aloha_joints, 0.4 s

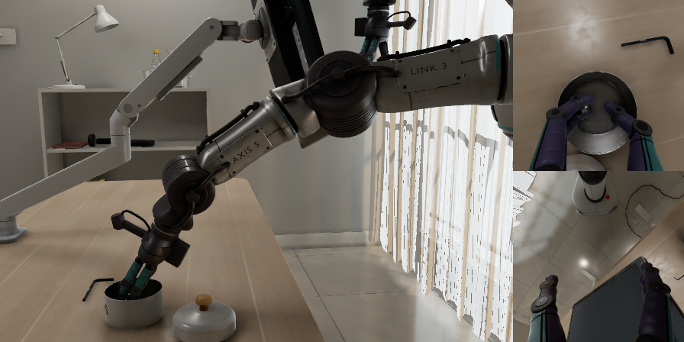R joints 146 -3 47 75 -22 -80 -43, 326 2 1076, 0 0 -100, 0 100 0, 83, tips 0 -50 96, 8 49 97, -8 49 97. L joints 88 22 -30 40 56 -29 59, 453 452 783, 42 23 -88, 47 -88 0, 11, tips 0 11 96, 8 -11 97, -8 -11 97. Torso joints 292. Camera -63 829 1055, 62 -77 -17, -78 -63 -1
[1.536, 0.386, -0.532, 0.693, 0.977, -0.509, 1.036, 0.13, 0.000, 0.011, 0.096, 0.008, -0.011, 0.097, -0.008, -0.011, 0.097, 2.557, -0.050, 0.820, 1.303, -0.391, -1.396, -0.756, 1.00, 0.000, -0.050, 0.096, 0.008, 0.049, 0.097, -0.008, 0.049, 0.097, 0.292]

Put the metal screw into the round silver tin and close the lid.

[1.840, 0.354, -0.520, 1.069, 0.960, -0.439, 0.868, 0.33, 0.000, 0.020, 0.096, 0.008, -0.020, 0.097, -0.008, -0.019, 0.097, 2.557, -0.050, 0.820, 1.304, -0.391, -1.396, -0.755, 1.00, 0.000, -0.050, 0.096, 0.008, 0.049, 0.097, -0.008, 0.049, 0.097, 0.292]
